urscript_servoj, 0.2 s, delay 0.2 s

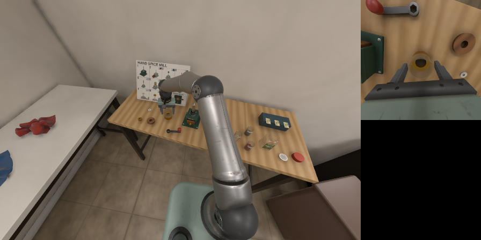R joints -20 52 21 75 -20 56 35, 572 340 52, 0 0 -100, -18 98 0, 71. Torso joints 550. Base. Head 9 51. Camera 8 162 695, 62 9 -78, 15 -99 0
servoj([-0.3470, 0.9087, 0.3735, 1.3149, -0.3477, 0.9818, 0.6054])
rq_move(91)
set_torso([0.550])
set_base([0.000, 0.000, 0.0000])
set_head([0.1523, 0.8955])

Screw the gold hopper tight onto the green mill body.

servoj([-0.3471, 0.9089, 0.3728, 1.3160, -0.3478, 0.9796, 0.6057])
rq_move(183)
